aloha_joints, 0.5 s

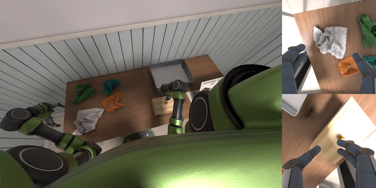R joints 28 -18 126 34 -90 120, 359 -300 170, -3 -2 -100, -79 -62 3, 37, tips 0 -28 146, 12 26 147, -12 27 146. L joints 43 3 124 35 -103 134, 403 441 273, 0 0 -100, 95 -31 0, 109, tips 0 65 146, 12 -62 147, -12 -62 147. Torso joints 801. Base. Camera 90 -18 935, 41 -13 -90, -31 -95 0
[0.757, 0.047, 2.172, 0.614, -1.792, 2.339, 0.87, 0.000, 0.065, 0.146, 0.012, -0.062, 0.147, -0.012, -0.062, 0.147, 0.482, -0.314, 2.203, 0.598, -1.576, 2.095, 0.29, 0.000, -0.028, 0.146, 0.012, 0.026, 0.147, -0.012, 0.027, 0.146, 0.801, 0.000, 0.000, 0.000]

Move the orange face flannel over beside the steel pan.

[0.611, 0.053, 2.115, 0.650, -1.791, 2.244, 0.64, 0.000, 0.049, 0.146, 0.012, -0.050, 0.147, -0.012, -0.050, 0.147, 0.224, -0.170, 2.144, 0.561, -1.543, 2.275, 0.29, 0.000, -0.028, 0.146, 0.012, 0.027, 0.147, -0.012, 0.026, 0.146, 0.801, 0.000, 0.000, 0.000]
